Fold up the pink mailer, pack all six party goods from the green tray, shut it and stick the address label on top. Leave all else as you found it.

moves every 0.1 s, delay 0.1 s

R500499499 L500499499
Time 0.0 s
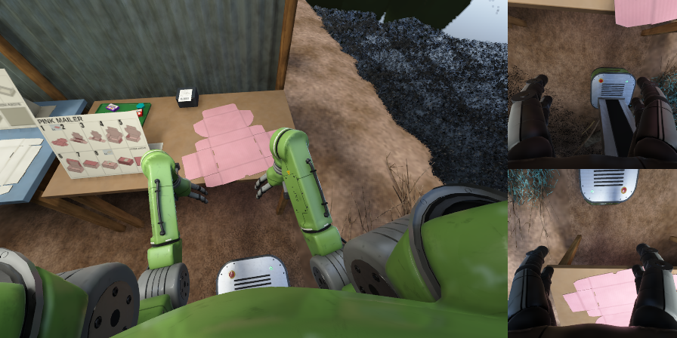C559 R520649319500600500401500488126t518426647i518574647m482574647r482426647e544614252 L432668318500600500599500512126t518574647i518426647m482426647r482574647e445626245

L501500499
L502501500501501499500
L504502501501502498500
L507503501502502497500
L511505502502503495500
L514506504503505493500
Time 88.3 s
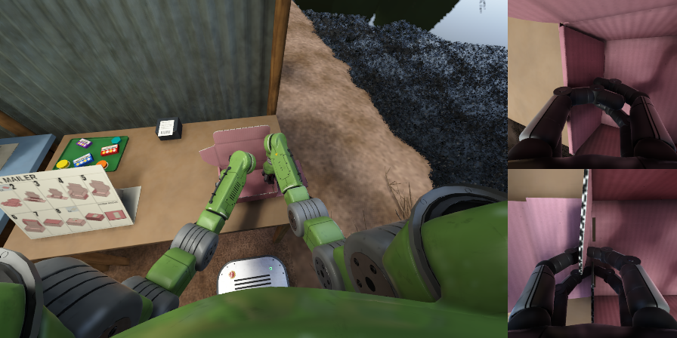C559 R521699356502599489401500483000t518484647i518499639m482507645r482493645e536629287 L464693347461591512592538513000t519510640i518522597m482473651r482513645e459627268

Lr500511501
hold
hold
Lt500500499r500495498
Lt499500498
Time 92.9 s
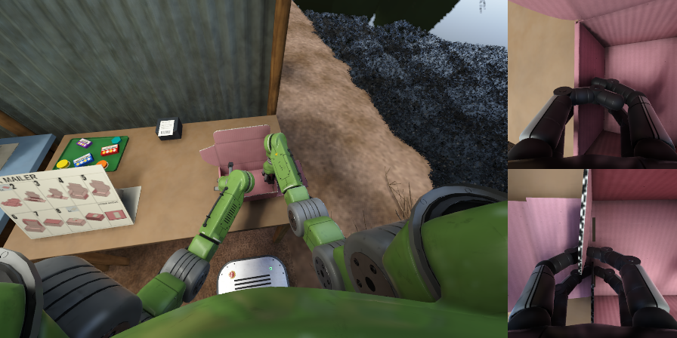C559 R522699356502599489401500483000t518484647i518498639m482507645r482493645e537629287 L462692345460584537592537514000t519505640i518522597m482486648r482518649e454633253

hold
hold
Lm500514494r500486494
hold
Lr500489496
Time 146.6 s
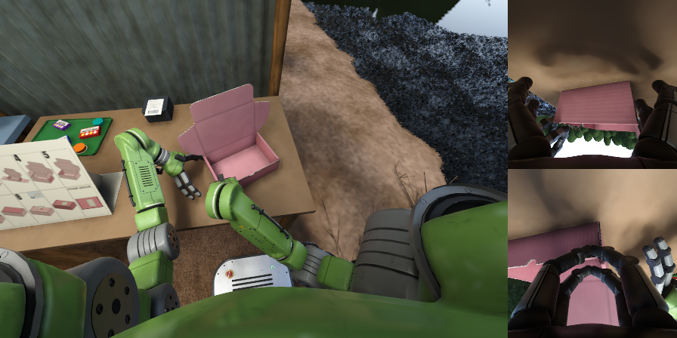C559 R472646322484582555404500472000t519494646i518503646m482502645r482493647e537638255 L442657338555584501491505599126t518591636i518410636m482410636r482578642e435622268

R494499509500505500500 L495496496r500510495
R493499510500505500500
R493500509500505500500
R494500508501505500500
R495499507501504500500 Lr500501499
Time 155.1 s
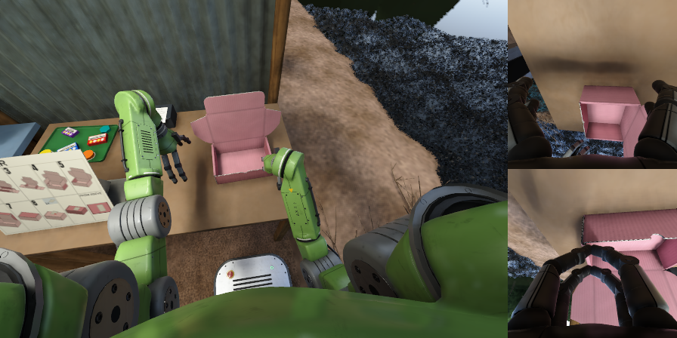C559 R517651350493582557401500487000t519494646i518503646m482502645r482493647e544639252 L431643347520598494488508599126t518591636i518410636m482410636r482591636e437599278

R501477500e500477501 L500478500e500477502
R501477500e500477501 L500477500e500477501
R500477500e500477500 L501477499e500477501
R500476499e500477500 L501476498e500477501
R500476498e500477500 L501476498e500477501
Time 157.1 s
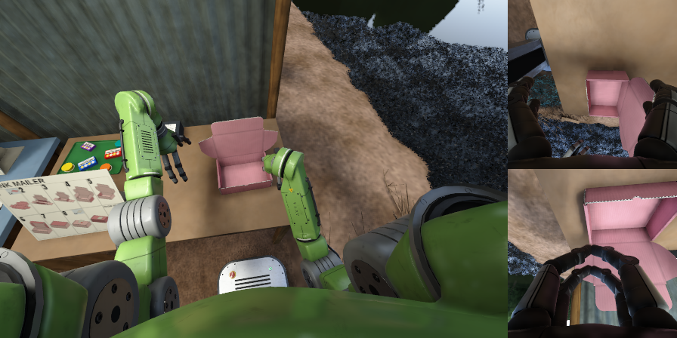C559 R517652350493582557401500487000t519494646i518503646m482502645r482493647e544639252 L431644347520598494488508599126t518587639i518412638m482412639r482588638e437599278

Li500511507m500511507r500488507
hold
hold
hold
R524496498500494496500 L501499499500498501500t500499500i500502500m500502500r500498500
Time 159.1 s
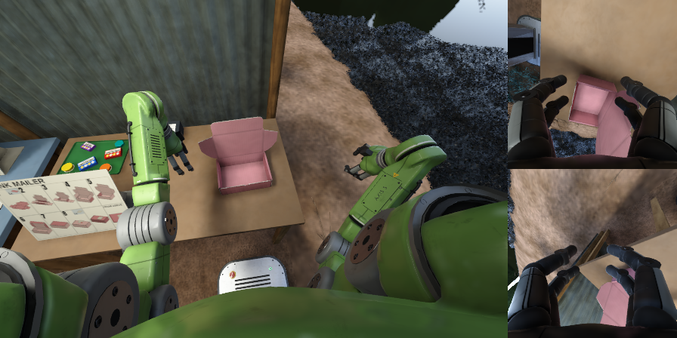C559 R596640339501587549448542426043t518470646i518530647m482530647r482471647e553629261 L431643347508600499458505591079t518548647i518454647m482453647r482546647e439603275

R536491465498486488500 L500500499500494502500
R536491465498486489500 L500500498500494503500
R536491465498485489500 L500499499500494503500
R535492465498485488500 L500499499501494502500
R535492465498486488500 L500499499501494502500
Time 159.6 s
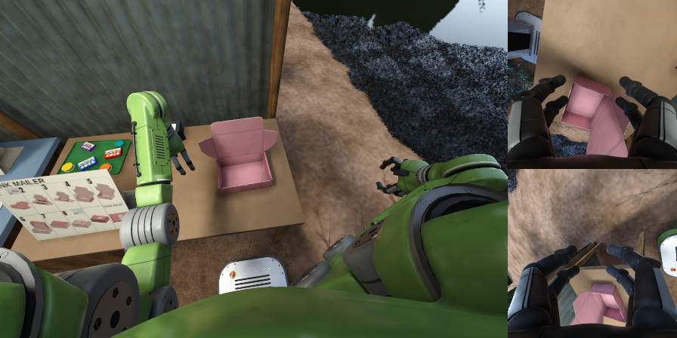C559 R615635322506588548478548415043t518470646i518530647m482530647r482471647e557625259 L431644348504600499449503586079t518547646i518453647m482453647r482547647e440604275

R536491465499486488500 L500500499500494502500
R536490465499486488500 L500499499500494503500
R533491467498486489500 L500499499500494503500
R521495478499491493500
R508498491
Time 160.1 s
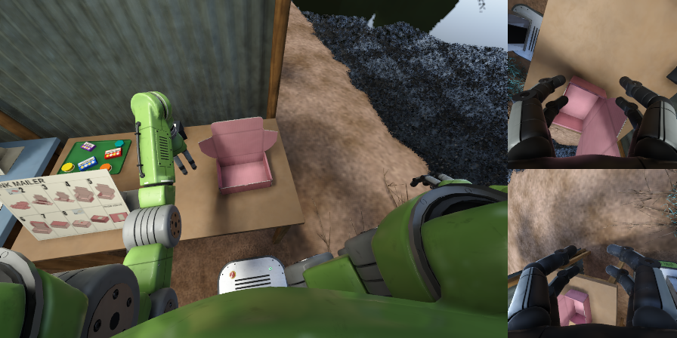C559 R633631305511587548509547413043t518470646i518530647m482530647r482471647e563619256 L431644348500600500440500580079t518547646i518453647m482453647r482547647e441605275

hold
L498500499
hold
hold
L499499498
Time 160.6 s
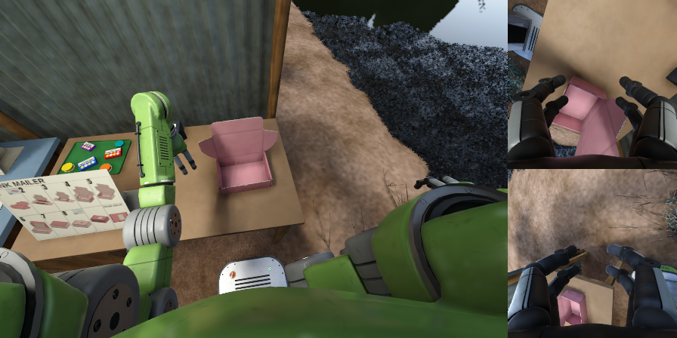C559 R633631304511587548511547413043t518470646i518530647m482530647r482471647e564618256 L431644348500600500440500580079t518547646i518453647m482453647r482547647e441605275

R499499498 L499498496
L498498496
R498499499 L498499497
L499500498
hold
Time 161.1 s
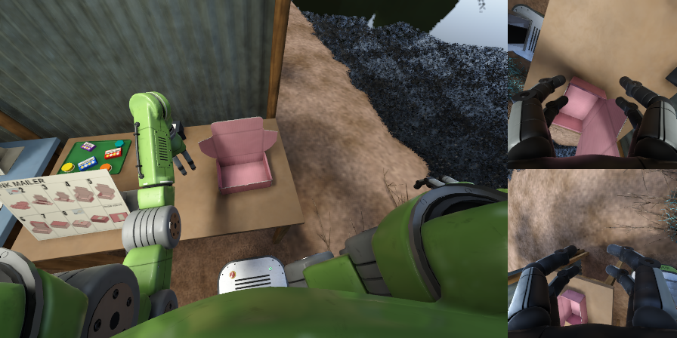C559 R633631304511587548511547413043t518470646i518530647m482530647r482471647e564618256 L430643347500600500440500580079t518547646i518453647m482453647r482547647e441605274

hold
B501501500
B505506500
B510514501
B516523502
B522530502
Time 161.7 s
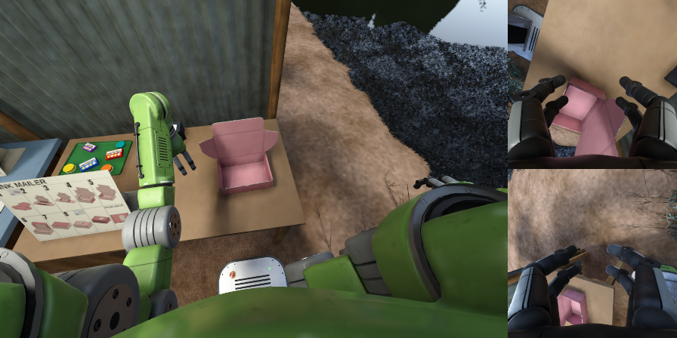C559 R632632304511587549510548413043t518470646i518530647m482530647r482471647e562619257 L430643347499600500440499580079t518547646i518452647m482453647r482547647e439605275

B528537502
B532543503
B535549503
B538552503
B540555504
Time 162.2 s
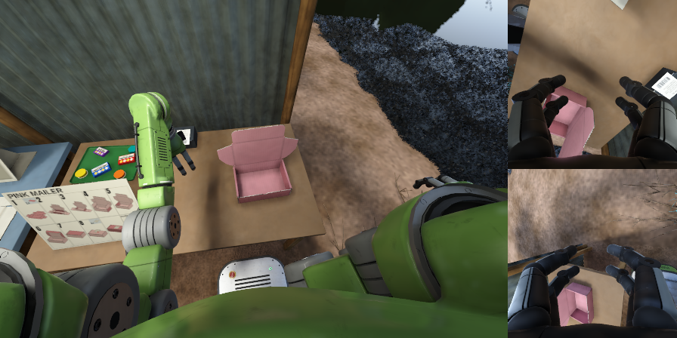C559 R632631304511587548511547413043t518470646i518530647m482530647r482471647e563618256 L430643347500600500440500580079t518547646i518452647m482453647r482547647e441605274

B542557504
B542559504
B542558504
B541557504
B539553503
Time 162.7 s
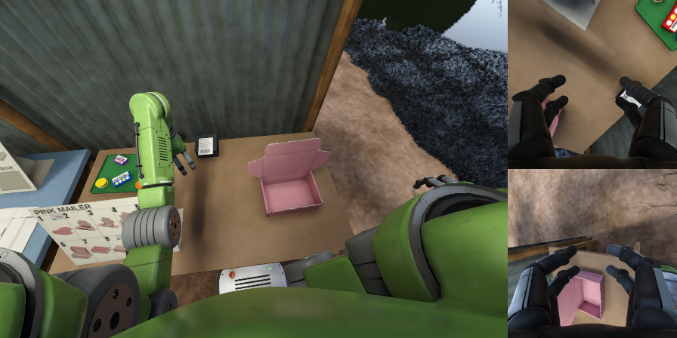C559 R633631304511587548511547413043t518470646i518530647m482530647r482471647e564618256 L430643347500600500440500580079t518547646i518452647m482453647r482547647e441605274

B536550503
B533544503
B529539503
B523532502
B518525502
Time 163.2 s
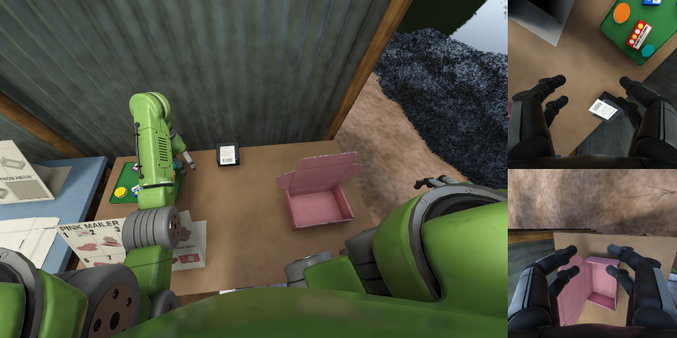C559 R633631303512587548511547413043t518470646i518530647m482530647r482471647e565618255 L431643346500600500440500580079t518547646i518452647m482453647r482547647e442605273

B512517501
B507509501
hold
R504501498
hold
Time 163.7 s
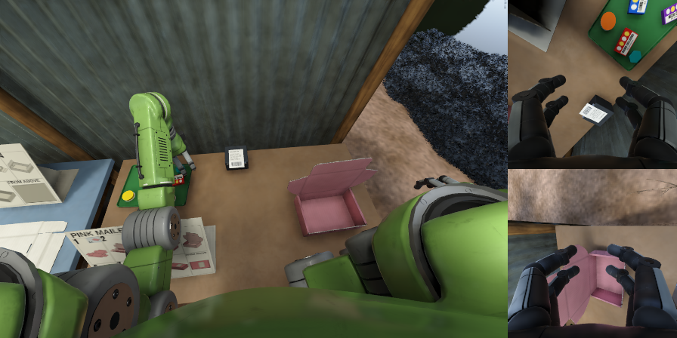C559 R633631303512587548511547413043t518470646i518530647m482530647r482471647e565618255 L431643346500600500440500580079t518547646i518452647m482453647r482547647e442605273

hold
hold
hold
hold
hold
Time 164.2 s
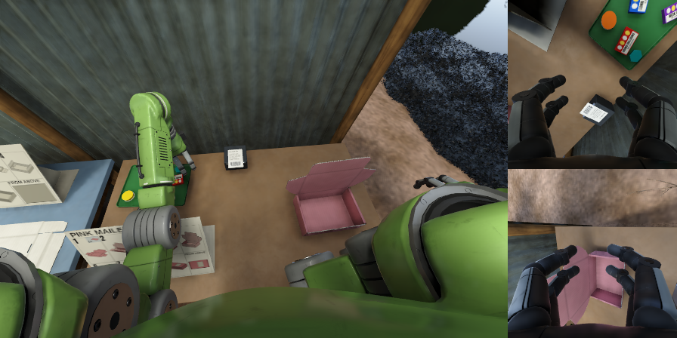C559 R633631304511587548511547413043t518470646i518530647m482530647r482471647e564618256 L430643347500600500440500580079t518547646i518452647m482453647r482547647e441605274

hold
hold
L481512497
L461525497e488510499
L451532496500501500500e484510498
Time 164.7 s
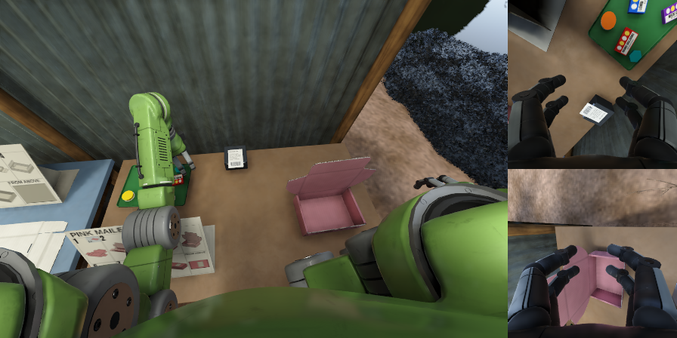C559 R633631304511587548511547413043t518470646i518530647m482530647r482471647e563618256 L428645347500600500440500580079t518547646i518452647m482453647r482547647e440606274

Re500500500 L450531496e484512500
L451530495
L452530495
L453530495501501500500
L452531496
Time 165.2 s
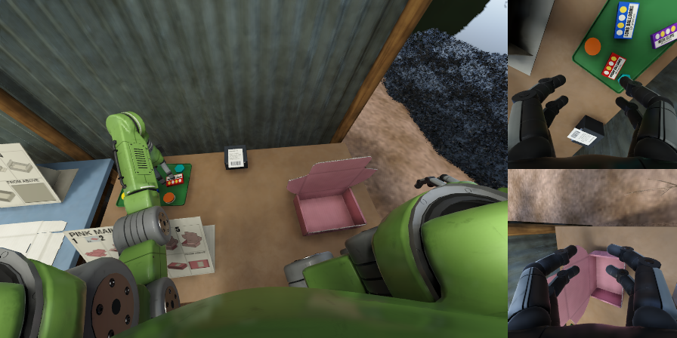C559 R633630304511587548511547413043t518470646i518530647m482530647r482471647e564617256 L403660345500600499441501580079t518547646i518452647m482453647r482547647e432611275

L452531496501501501500
L452531496
L452531495
L454532496501501501500
L463538496
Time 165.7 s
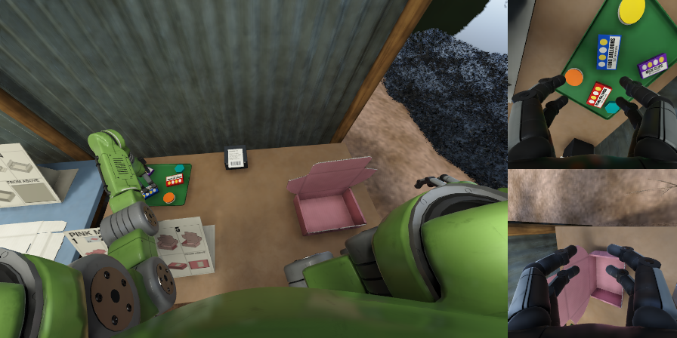C559 R633630304511587548511547413043t518470646i518530647m482530647r482471647e564617256 L379677344501600499442501581079t518547646i518452647m482453647r482547647e420614279

L474540497
L486528498
hold
hold
hold
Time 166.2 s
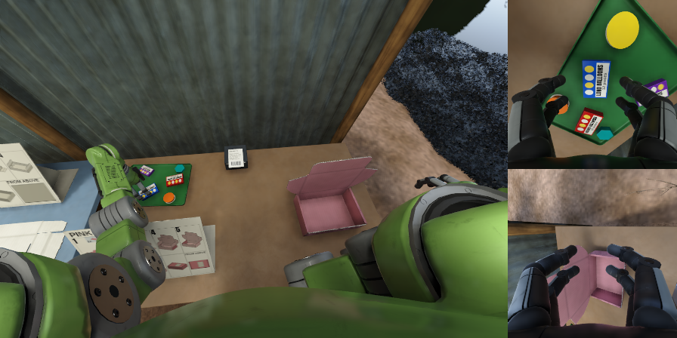C559 R633630304511587548511547413043t518470646i518530647m482530647r482471647e564617256 L367692343501600499442501582079t518547646i518452647m482453647r482547647e413615282

hold
hold
L500500500
L501500500
L501500500
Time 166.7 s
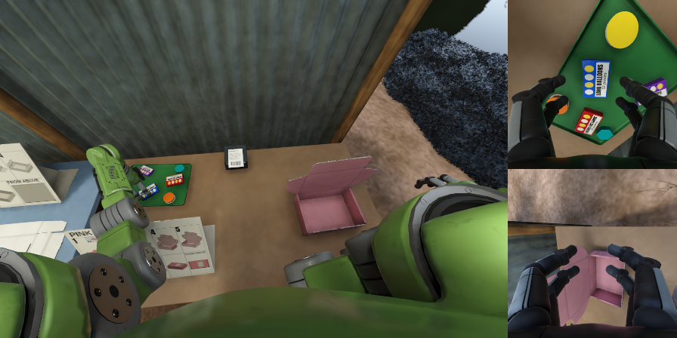C559 R633630304511587548511547413043t518470646i518530647m482530647r482471647e564617256 L367692343500600500442500582079t518547646i518452647m482453647r482547647e413616282

hold
hold
hold
L500511502500499500500
L499523504
L499526504500499500500
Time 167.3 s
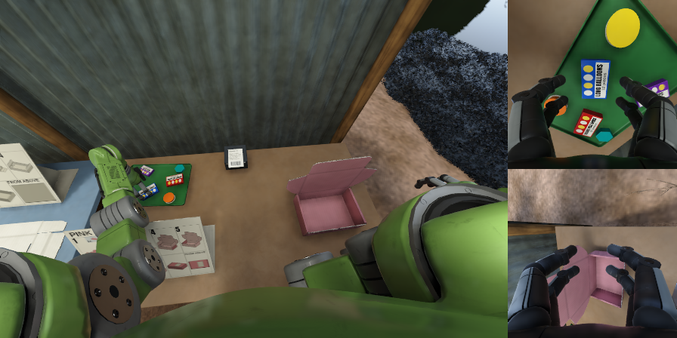C559 R633630304511587548511547413043t518470646i518530647m482530647r482471647e564617256 L367695344500600500442500581079t518547646i518452647m482453647r482547647e413616283

L499522503501499500500
L500518501
L501514499
L501507499
hold
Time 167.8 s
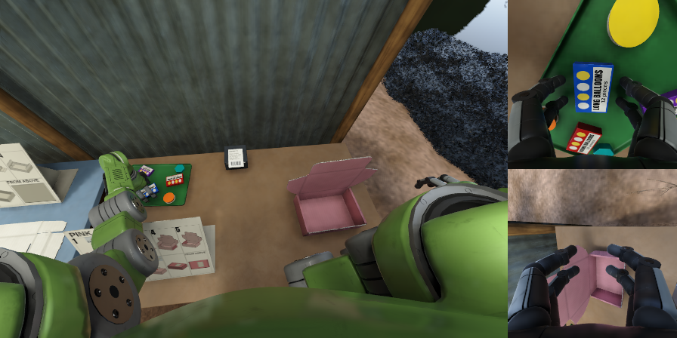C559 R633630304511587548511547413043t518470646i518530647m482530647r482471647e564617256 L367705345500600500441500581079t518547646i518452647m482453647r482547647e410616287

hold
hold
Lt500494500i500506500m500505500r500495500
Lt500489500i500511500m500511500r500489500
Lt500488500i500512500m500512500r500488500
Lt500488500i500512500m500512500r500488500
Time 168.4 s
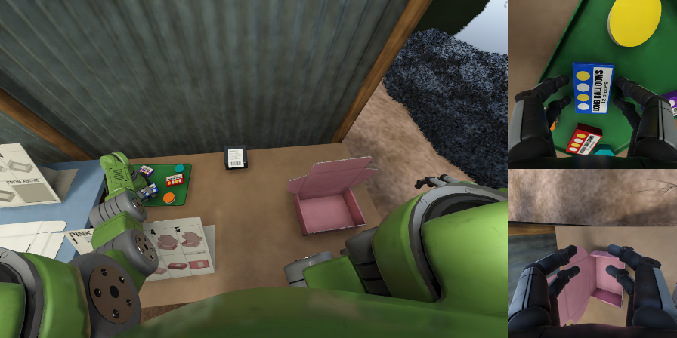C559 R633630304511587548511547413043t518470646i518530647m482530647r482471647e564617256 L367705345500600500441500581064t518540646i518460647m482459647r482540647e410616287

Lt500489500i500512500m500512500r500488500
Lt500499500i500503499m500503499r500497499
Lt500490498i500517496m500517496r500484496
Lt500479494i500531490m500531490r500470490
Lt500473491i500537486m500537486r500463486
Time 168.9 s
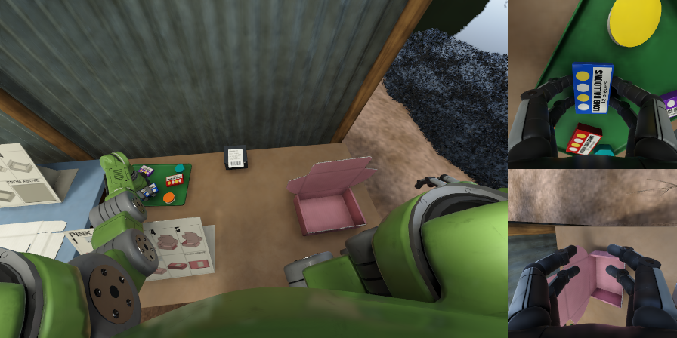C559 R633630304511587548511547413043t518470646i518530647m482530647r482471647e564617256 L367705345500600500441500581049t518533647i518467646m482467646r482533647e410616287

hold
L500493499
L500481499
L500472499
L500469499
L500475499
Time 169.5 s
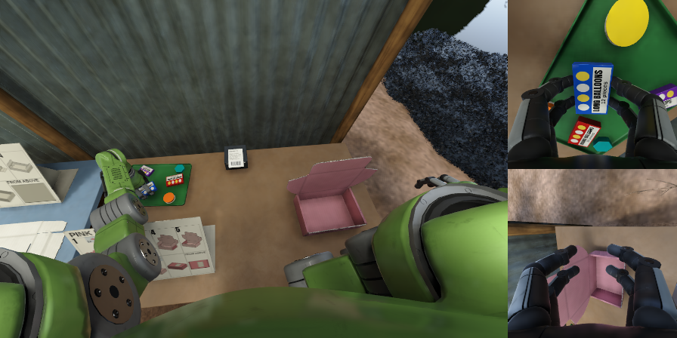C559 R633630304511587548511547413043t518470646i518530647m482530647r482471647e564617256 L367699345500600501441499581047t518531646i518468646m482468646r482531646e412616285

L500487499
hold
hold
L513483497500501500500
L526469494500502500500
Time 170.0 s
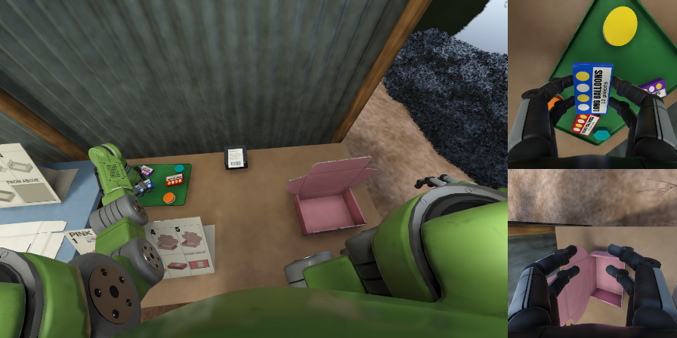C559 R633630304511587548511547413043t518470646i518530647m482530647r482471647e564617256 L367693345500600500441500581047t518531646i518468646m482468646r482531646e412615284

L533473492500502500500
L533486492499503500500
L532494493499503500500
L530496494499503499500
L530497494499502499500
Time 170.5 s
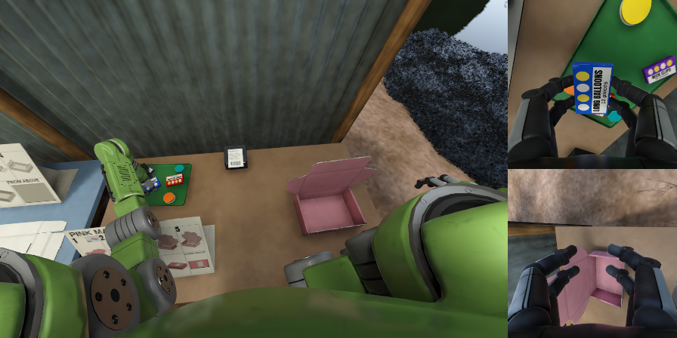C559 R633630304511587548511547413043t518470646i518530647m482530647r482471647e564618256 L381683342499600501445499583047t518531646i518468646m482468646r482531646e422619276

L529496494500502499500
L530496493500503500500
L531495493500503500500
L530495493499503499500
L529496493499502499500
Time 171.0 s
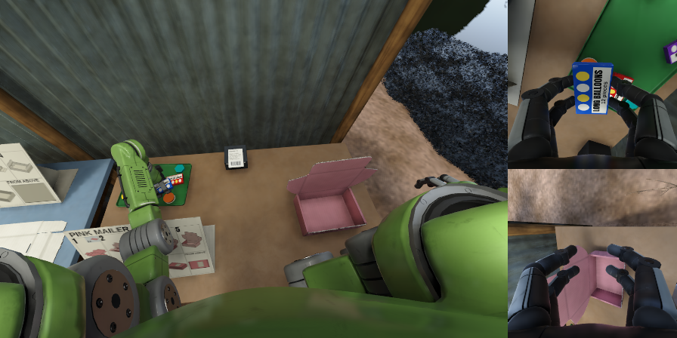C559 R633630304511587548511547413043t518470646i518530647m482530647r482471647e564617256 L397681339499600501448499586047t518531646i518468646m482468646r482531646e431622269

L529496493500502499500
L530496493500503500500
L530496494500503500500
L530496494500503499500
L529496493
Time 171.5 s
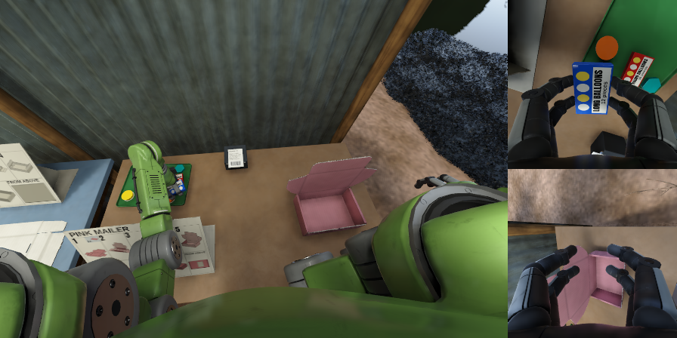C559 R633630304511587548511547413043t518470646i518530647m482530647r482471647e564618256 L413679336499600500453499588047t518531646i518468646m482468646r482531646e438623263

L529495493500502499500
L529495493500503500500
L530496494499503500500
L530496493499503499500
L529496493500503499500e507496491
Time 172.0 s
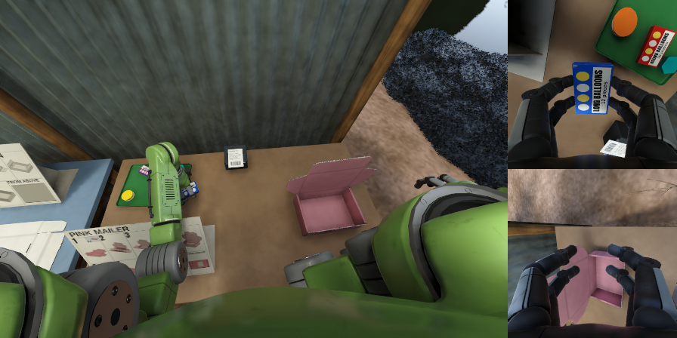C559 R633630304511587548511547413043t518470646i518530647m482530647r482471647e564618256 L428677333499600500457499590047t518531646i518468646m482468646r482531646e443624257

L529495493
L529495494500502499500
L529496493500503499500
L529496493500503500500
L530495494500502500500
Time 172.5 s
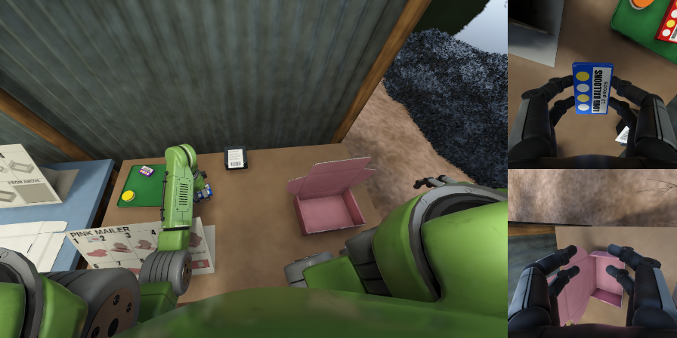C559 R633631304511587548511547413043t518470646i518530647m482530647r482471647e563618256 L444676329500600500461500592047t518531646i518468646m482468646r482531646e446624253

L530495493500502499500
L529495493500503499500
L529496493500503499500
L529496493500503499500
L529496493500502500500
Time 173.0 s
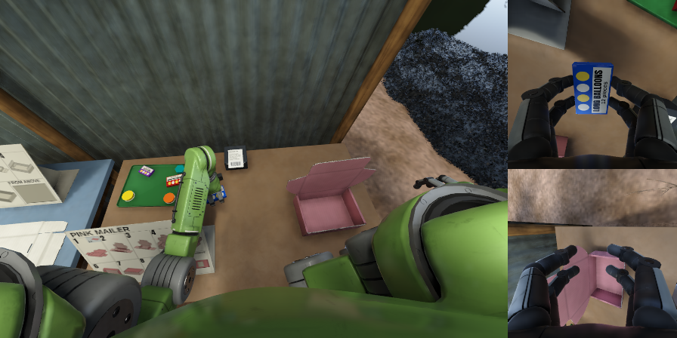C559 R633631304511587548511547413043t518470646i518530647m482530647r482471647e563618256 L459674326499600500465499594047t518531646i518468646m482468646r482531646e448624251

L528495494500503500500
L529495494
L529496494499502499500
L529496493500503499500
L529495493500503499500
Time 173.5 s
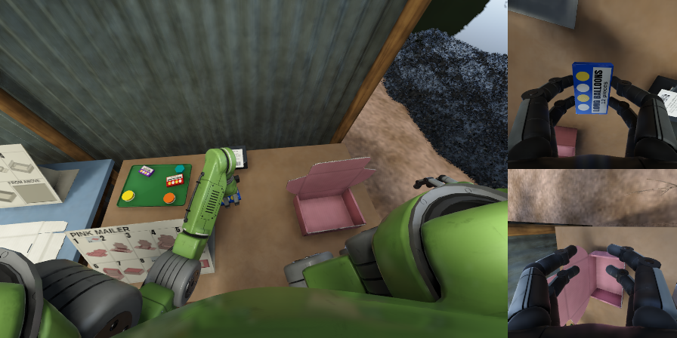C559 R633631304511587548511547413043t518470646i518530647m482530647r482471647e563618256 L475672323499600500469500595047t518531646i518468646m482468646r482531646e451624252

L529495493500503499500
L529495494
L529495494500502499500
L529495493500503500500
L529495493500503500500
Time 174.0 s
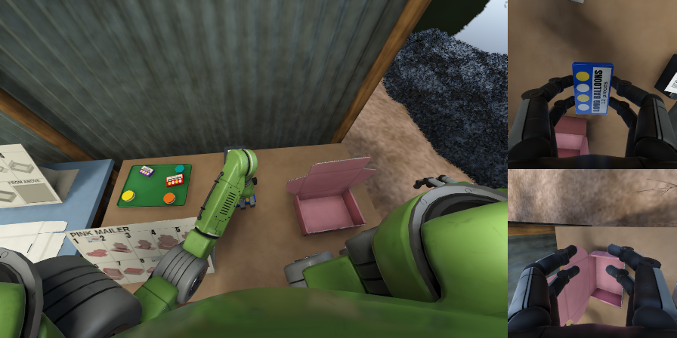C559 R633631304511587548511547413043t518470646i518530647m482530647r482471647e563618256 L490670320499600500474500596047t518531646i518468646m482468646r482531646e454623254

L528495493500503499500
L528495493500503499500
L529495493500503499500
L529496493
L529495494500502499500
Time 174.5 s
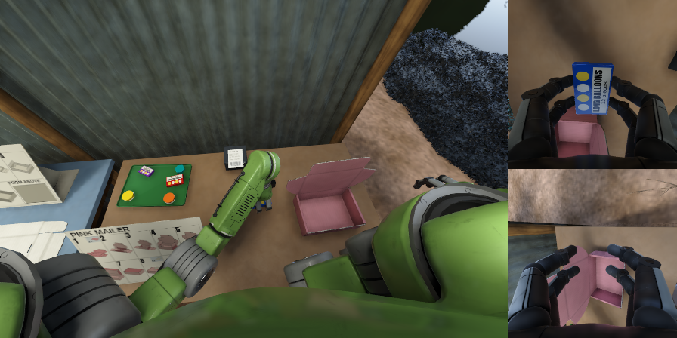C559 R633631304511587548511547413043t518470646i518530647m482530647r482471647e563618256 L506667317499600500479500598047t518531646i518468646m482468646r482531646e460622257

L527495494500503499500
L517497496
hold
hold
hold
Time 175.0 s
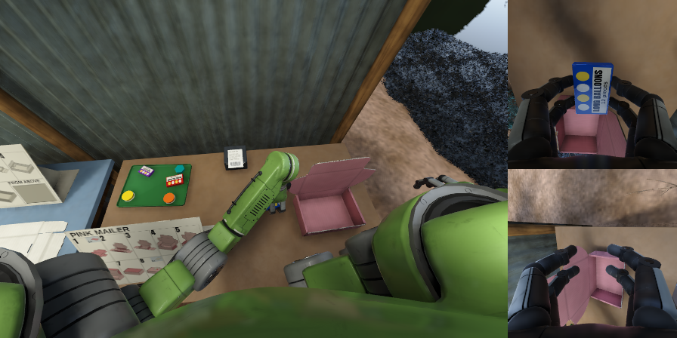C559 R633631304511587548511547413043t518470646i518530647m482530647r482471647e563618256 L516666315500600500482500598047t518531646i518468646m482468646r482531646e465621259

hold
hold
L499499498
hold
L498499499
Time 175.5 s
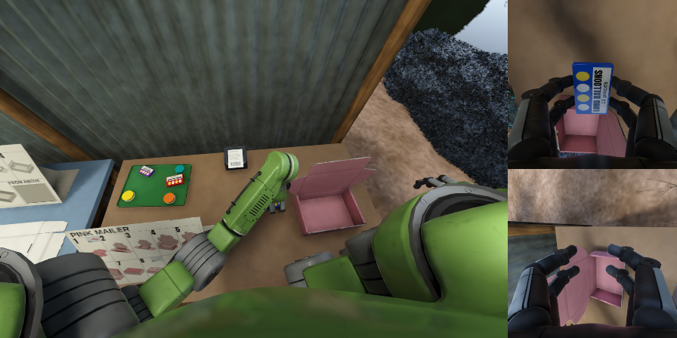C559 R633631304511587548511547413043t518470646i518530647m482530647r482471647e563618256 L516666314500600500482500598047t518531646i518468646m482468646r482531646e465621259

hold
hold
L511498496500501500500
L524496494500502500500
L530495493500502500500
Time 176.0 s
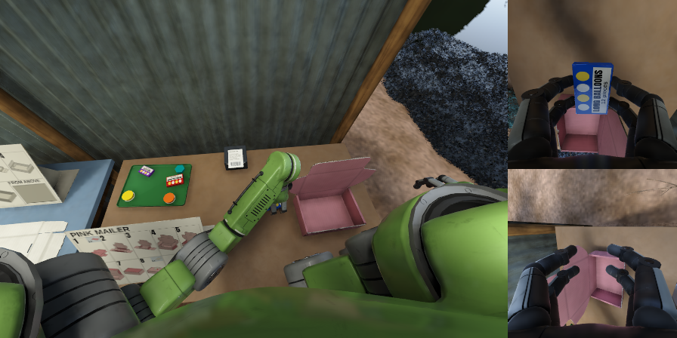C559 R633631304511587548511547413043t518470646i518530647m482530647r482471647e563618256 L519665314500600500483500599047t518531646i518468646m482468646r482531646e466621260

L530495494500502500500
L529495494501503500500
L527495494
L516496495500502499500
L505498497500501499500
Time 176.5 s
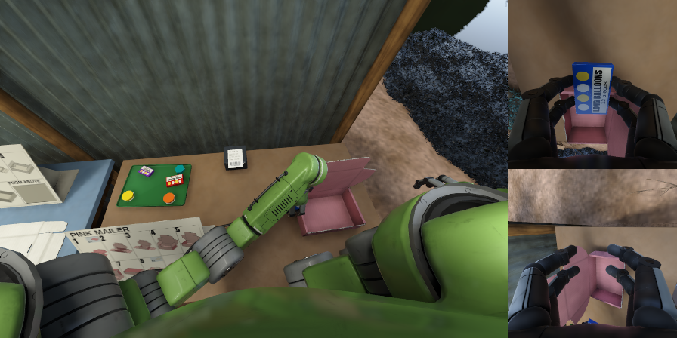C559 R633631304511587548511547413043t518470646i518530647m482530647r482471647e563618256 L534663311499600500487500599047t518531646i518468646m482468646r482531646e475618263

hold
hold
L499499499
B500493500
B500482501
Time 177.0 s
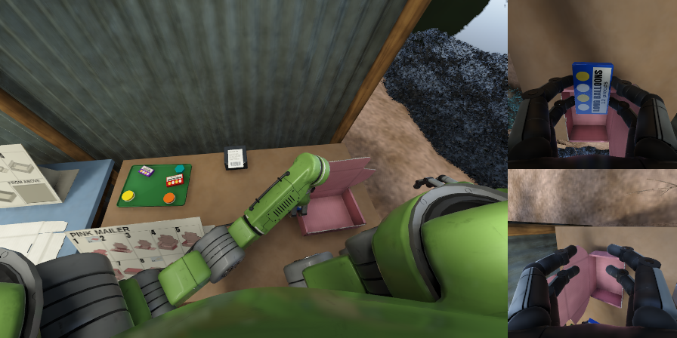C559 R633631304511587548511547413043t518470646i518530647m482530647r482471647e563618256 L535663311500600500487500599047t518531646i518468646m482468646r482531646e476618263

B499469501
B499459501
B498453501
B499452501
B499457501
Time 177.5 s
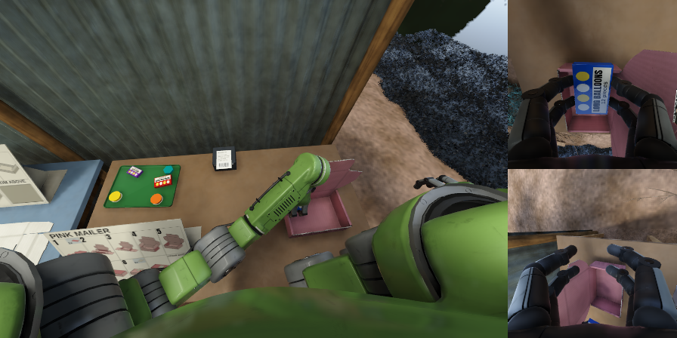C559 R633631304511587548511547413043t518470646i518530647m482530647r482471647e561618256 L535663311500600500487500599047t518531646i518468646m482468646r482531646e474618263

B499465501
B499477501
hold
hold
hold
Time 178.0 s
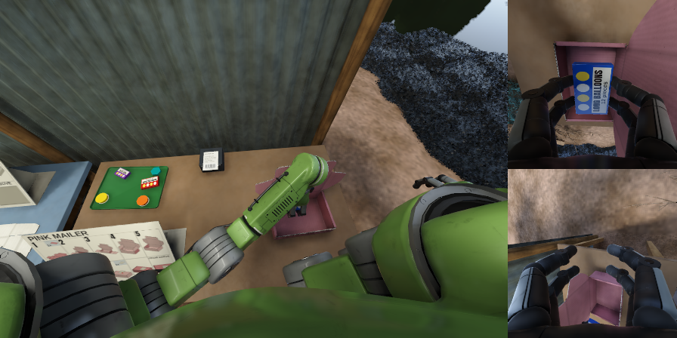C559 R631631304511587548511547413043t518470646i518530647m482530647r482471647e560618256 L533663310499600500487500599047t518531646i518468646m482468646r482531646e474618263

hold
hold
hold
hold
hold
